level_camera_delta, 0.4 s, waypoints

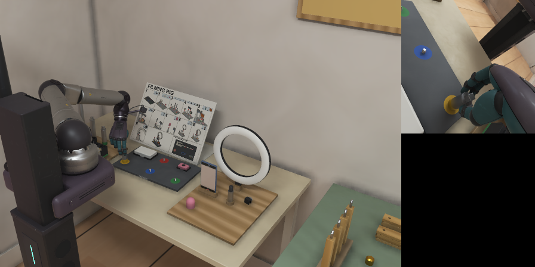R -328 970 1628, 0 100 -1, -1 -1 -100, 16, tips 13 30 125, 24 63 126, 6 60 125, -11 43 56, -22 41 51. Base. Camera 1781, 1 47 88, 100 -2 0

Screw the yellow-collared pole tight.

R503498500500501500512t501494500i500506500m500508500r500499502l500499501 B500500499
